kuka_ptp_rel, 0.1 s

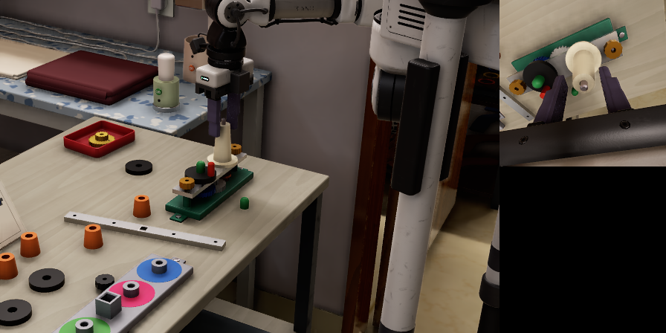R joints 62 94 -84 128 -84 92 60, 619 16 125, 1 0 -100, 12 -99 0, 41. Torso joints 623. Base. Camera -397 1015 716, 62 -66 -43, -71 -70 4

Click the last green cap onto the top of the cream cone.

PTP_REL {A1 0.11, A2 0.61, A3 1.75, A4 0.17, A5 1.57, A6 0.94, A7 -0.17}
GRIP(28.8)
